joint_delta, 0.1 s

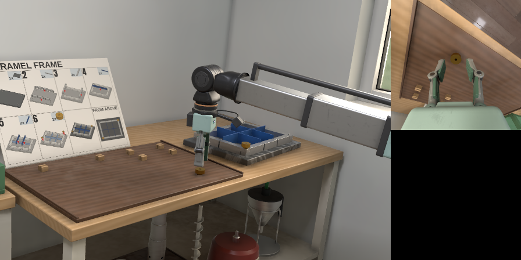R joints -14 96 167 168 0 -96 -17, 814 195 57, -1 -1 -100, -53 85 0, 46. Torso joints 578. Base. Camera -150 1242 521, 67 -70 -26, -70 -70 9

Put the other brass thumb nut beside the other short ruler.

R500481499499500518500500 B500500500
